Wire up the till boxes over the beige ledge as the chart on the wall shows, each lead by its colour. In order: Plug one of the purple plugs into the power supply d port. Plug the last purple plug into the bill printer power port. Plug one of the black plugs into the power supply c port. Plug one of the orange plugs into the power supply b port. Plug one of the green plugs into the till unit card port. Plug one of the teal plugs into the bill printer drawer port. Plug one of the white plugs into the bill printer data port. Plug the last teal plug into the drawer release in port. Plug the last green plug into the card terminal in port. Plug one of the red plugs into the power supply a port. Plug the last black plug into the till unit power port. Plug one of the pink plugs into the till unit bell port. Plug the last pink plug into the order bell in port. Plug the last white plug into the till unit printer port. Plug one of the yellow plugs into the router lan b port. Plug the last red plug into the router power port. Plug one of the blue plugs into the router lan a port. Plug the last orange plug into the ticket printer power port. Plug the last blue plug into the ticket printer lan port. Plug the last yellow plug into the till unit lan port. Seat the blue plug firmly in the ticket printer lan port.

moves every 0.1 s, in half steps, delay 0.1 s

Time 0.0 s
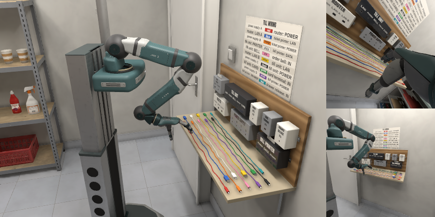C524 R521672555547588498587453486096t515488623i521606624m504606625e532576550

hold
Rm500498500
Ri498500500m500481499
Ri496500500m500456485
Ri495500500m501445462
Rm502459456
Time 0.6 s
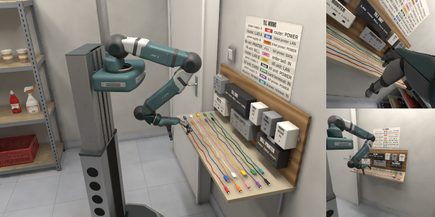C524 R521672555547588498587453486080t515488623i518606624m504561609e532576550

Ri498500500m502482469
Rm501496487
Rm500499494
Rt500501500i499499500m500500495
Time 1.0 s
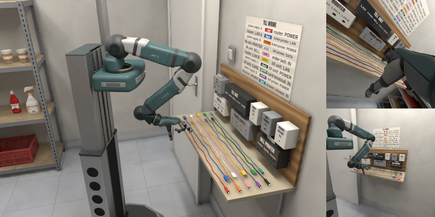C524 R521672555547588498587453486072t515488623i516605624m506544578e532576550

R506502508501496502500t500511501i499489501
R515504520502492504500t500514501
R525504533502488505500t500513499i500486496
R534506542503486507500t500511493i500487489
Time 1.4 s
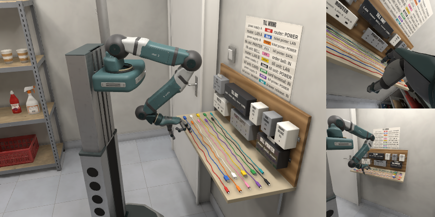C524 R523673558546589500588455489055t515499624i515594625m506544574e533574552

R538508547504484509500t500513485i501486483
R540506550505484511500t500511485i501489487
R540504555506484513500t501511489i502490493
R540504555506486513500t501512495i501490499
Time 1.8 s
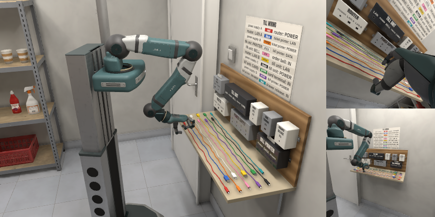C524 R531674569539592508592461498030t516515610i516576608m506544574e534566563

R540504555504486514500t501510498i501490500
R540502555504488514500t501509499i500495500
R538500555504488514500t500501500i500499499
R538500555504490514500t500500498i501495497m500500499
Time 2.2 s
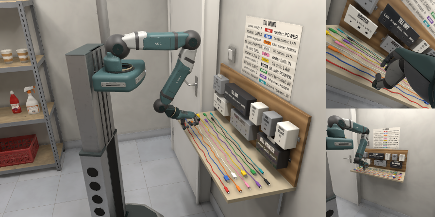C524 R539675581528595514595471506013t517527606i517567608m506543574e534555573

R540502555502490514500t500499500i500498500m500500501
R540502555502492514500t501502500m500500501
R540502555502492514500i500500501m500500501
R540504555501494513500t501508497i502491496m500500498
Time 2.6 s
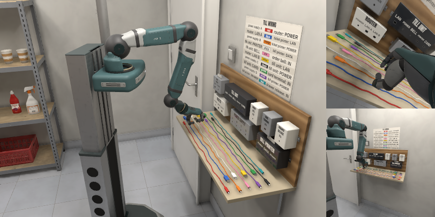C524 R547676593517597517597481512012t517527606i518565607m506543574e531546582

R540506555501494513500t500501500i500499500m500501500
R541510552501494513500t500500501i500502501
R542512551499494512500i499505502m500500501
R541514552500496511500
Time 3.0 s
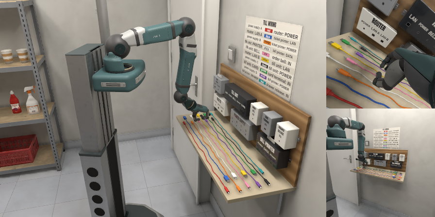C524 R555678604507598518598490516009t518530606i518563607m506544574e529542588

R540516550500498511500
R538518547500498509500
R536518541499498507500
R530516533499498507500
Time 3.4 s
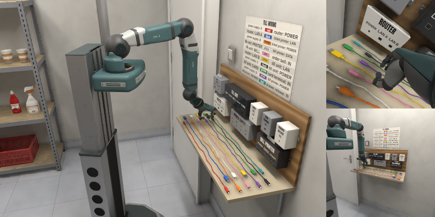C524 R563682615499598518598497518010t518529607i518565607m506544574e527543592

R519510522
R509502509
hold
hold
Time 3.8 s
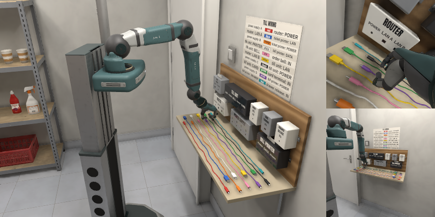C524 R567684619497598517598500519010t518529607i518565607m506544574e527546594

R499502503500500500500
R494510520502498499500
R490520537503496501500
R491530535503496501500
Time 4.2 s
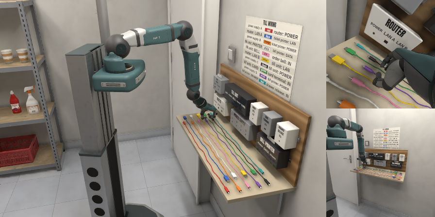C524 R566685621496598518598500520010t518529607i518565607m506544574e526547595

R495532522
R498528510500498500500
R499522503
R498512501
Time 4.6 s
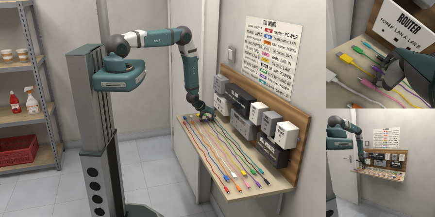C524 R565691626495598519597500522010t518529607i518565607m506544574e526553598

hold
hold
hold
Rt500505500i500495500
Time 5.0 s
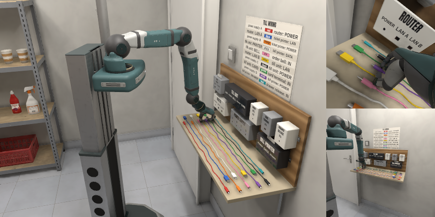C524 R565692626495598519597500522010t518530606i518565607m506544574e526555598

hold
hold
Ri501495500
hold
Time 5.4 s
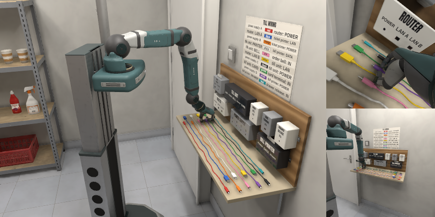C524 R565692626495598519597500522004t518534606i518561608m506543574e525555598

Rt500498500i501495500
Ri500499500
Rt500501499i500498499m500500498
Rm500500497
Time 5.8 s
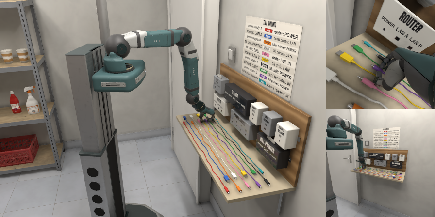C524 R565692626496598519597500522003t518533606i519557608m506543574e526555598

Rm500500497
Rt500502500m500500497
Rm500500497
R500502500504506500500i500498500
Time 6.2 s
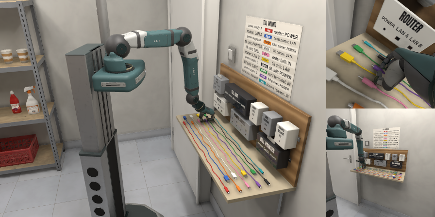C524 R565692626495598519597500522001t518534606i519557607m506544570e525555598

R500502500514518502500
R499502498521524502500
R499502498523526503500i500498499
R499502498525526502500t501502499
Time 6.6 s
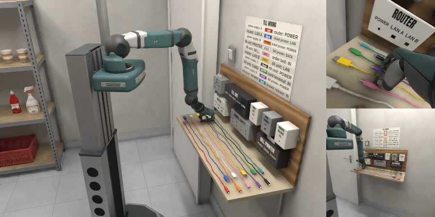C524 R565692626497596529600500510001t517534606i519557608m506543569e526556598

R499504498524526500500
R499504498526524499500
R499502498528524499500
R499502498521518497500
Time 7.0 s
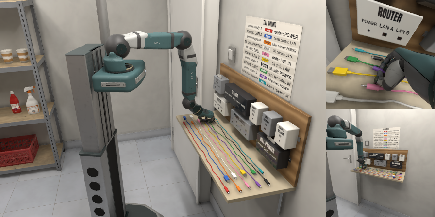C524 R565692627504588546600500491000t517535606i519557607m506543569e526559598

R499502498510508498500
R500502500504504500500
hold
R502502499500500500500
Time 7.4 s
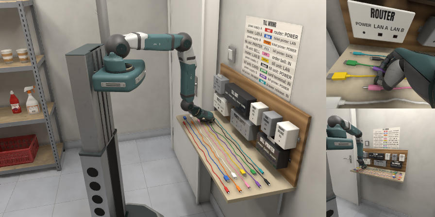C524 R565692627508585553599500485000t518535606i519557607m506543569e526561597

Rt500503499i500497499
Rt501508497i502493497
Rt501513494i502488494m500501498
Rt502516492i503486492m500500497
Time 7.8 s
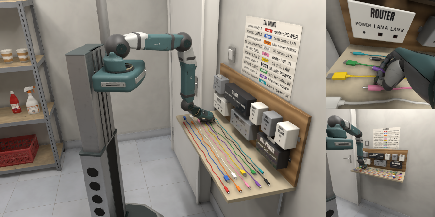C524 R565692627508585552599500485000t518535606i520556608m506544568e526561597

R500500500i501485491m500500497
R500486500t502516491m500500497
R501468497501502502500
R505446482502508505500t502516491m500501498
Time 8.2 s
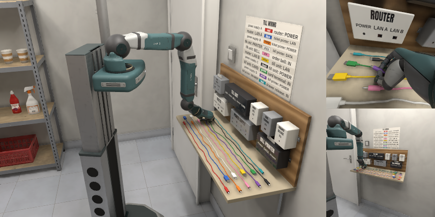C524 R565690627508585552599500485000t518536606i518556608m506544565e526560597

R507434466504516509500
R510442449506522515500
R514462437507528516500
R517478429507530516500
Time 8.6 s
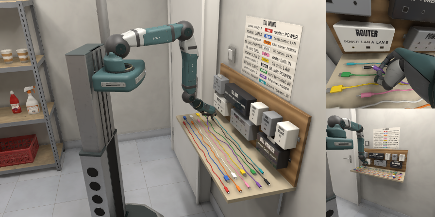C524 R567677616508583555595511470000t518536606i518556608m506545563e528544591

R516488427507530516500
R515494425507532516500
R517496425509532516500
R517500425506532515500
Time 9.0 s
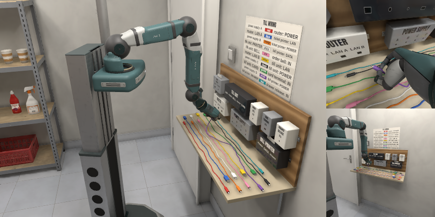C524 R570675603511581557585523452000t518536606i518556608m506545563e530541583

R517500425506530515500
R517500425508532514500
R516500423508532514500
R516500423508532514500
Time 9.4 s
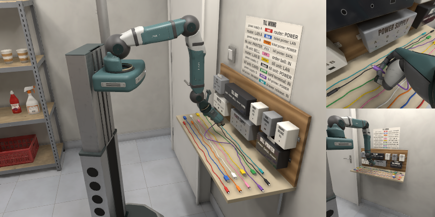C524 R574675588516579559568534435000t518536606i518556608m506545563e532538573

R516498423508532512500
R516500423508532512500
R517500425508532512500
R517498425508532512500
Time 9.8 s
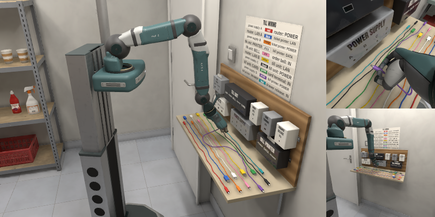C524 R578675572523577559547544424000t518536606i518556608m506545563e533537563

R514498424508532512500
R515498425508532512500
R516498427508532514500
R523496433508530514500
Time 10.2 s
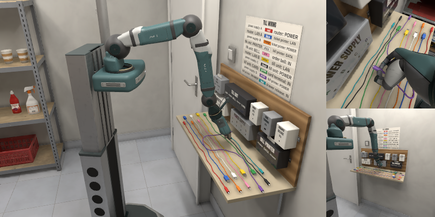C524 R582675557530576558523553418000t518536606i518556608m506545563e532536553

R529494443508528512500
R538496468505516507500
R542498490
R529500500
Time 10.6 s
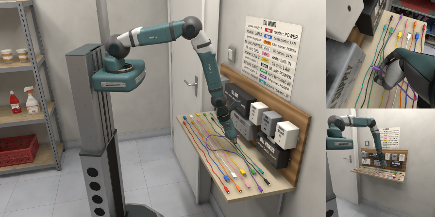C524 R589674547534576556506558418000t518536606i518556608m506545563e532537547

hold
hold
hold
hold
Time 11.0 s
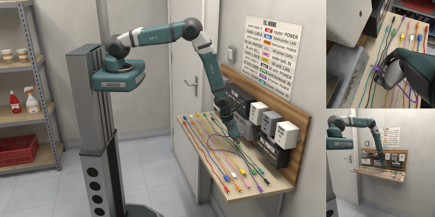C524 R591674548534576556507557418000t518536606i518556608m506545563e532539548

hold
hold
R500498500
hold
R504498500498494501500
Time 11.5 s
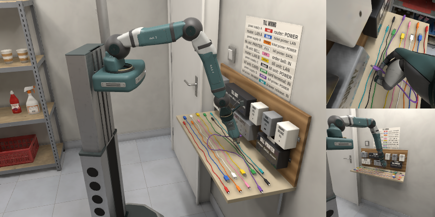C524 R591674548534576556507557418000t518536606i518556608m506545563e532538548

R511496500494482501500
R514496498491478500500
R515496500496484500500
R512498501498492501500
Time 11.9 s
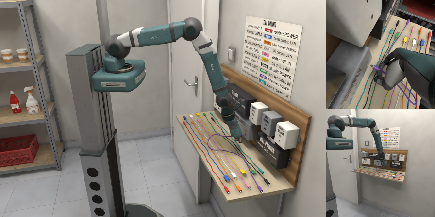C524 R593673548528578556515555418000t518536606i518556608m506545563e532539547

R508498503
R507500501
hold
R504498500501500497500
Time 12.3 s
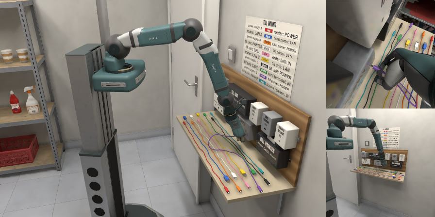C524 R595673548526578557518554418000t518536606i518556608m506545563e532540548

R504496500499504494500
R504496500500506491500
R504496500500506491500
R504496500501504493500
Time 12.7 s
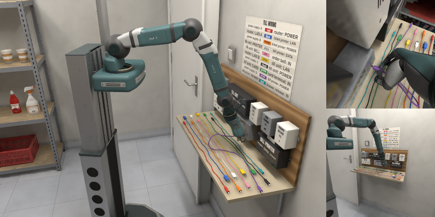C524 R595673548530577556518553417000t518536606i518556609m506545563e532539548

R504496500500502496500
hold
hold
hold
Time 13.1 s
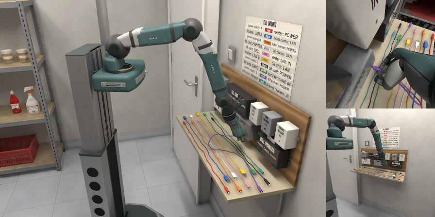C524 R596673548533576556518553417000t518536606i518556609m506545563e532539548

hold
R504498500t502518489i504482487
Rt503520487i505480485
R507498501t503521486
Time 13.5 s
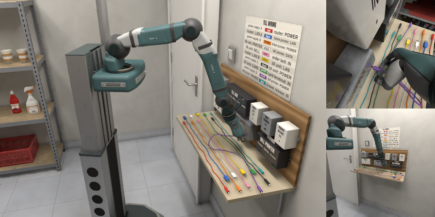C524 R596673548533576556518553417000t517536606i518556609m506545563e532539548

R512498501
R514498502i505479484
R514498502
R516496502
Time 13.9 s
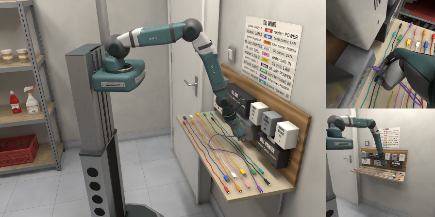C524 R596673548533576556518553417000t517536606i518557609m506545563e533540548

R517496503
R519496503
R521496504
R521498504
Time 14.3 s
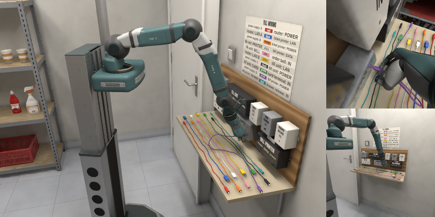C524 R598673548533576556518554417000t516536606i518557609m506545563e533540548

R519496503
R523496503
R526498504
hold
